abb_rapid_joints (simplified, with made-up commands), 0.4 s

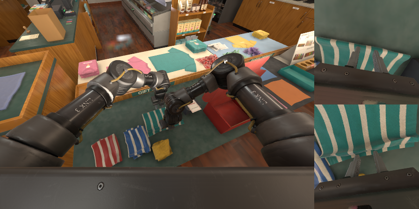R joints 86 4 -126 110 -55 -25 -8, 414 -67 844, 16 5 -99, 33 -94 0, 35. L joints 84 -15 -130 50 -55 18 3, 570 -18 845, 0 0 -100, 34 -94 0, 34. Torso joints 816. Base. Head 0 54. Camera 123 -1 1502, 58 0 -81, 0 -100 0
T_ROB_R: MoveAbsJ [85.8,4.3,-126.1,109.9,-55.3,-25.4,-7.7], v10, fine, tool0;
T_ROB_R: g_MoveTo 34.9;
T_ROB_L: MoveAbsJ [83.7,-15.3,-129.9,50.3,-55.4,18.1,3.2], v10, fine, tool0;
T_ROB_L: g_MoveTo 34.2;
Set_torso [816.5];
Set_base [0.0,0.0,0.0];
Set_head [0.0,54.4];

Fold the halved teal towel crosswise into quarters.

T_ROB_R: MoveAbsJ [84.5,4.2,-126.4,106.4,-54.2,-23.2,-10.6], v40, fine, tool0;
T_ROB_R: g_MoveTo 45.7;
T_ROB_L: MoveAbsJ [80.5,-15.4,-126.6,45.6,-58.3,15.7,-1.7], v50, fine, tool0;
T_ROB_L: g_MoveTo 43.8;
Set_base [0.3,0.0,0.0];
Set_head [-0.1,54.4];
